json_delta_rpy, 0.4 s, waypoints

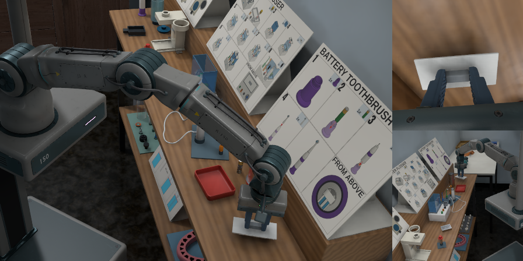R 747 49 850, -4 8 -100, -93 -36 1, 31. Base. Camera 942 -789 1811, -32 71 -63, 88 47 8

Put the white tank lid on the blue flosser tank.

{"arm": {"position": {"x": -76.0, "y": 64.7, "z": 131.7}, "rotation": {"roll": -0.1, "pitch": 0.1, "yaw": -13.5}, "grip": 0.19}}
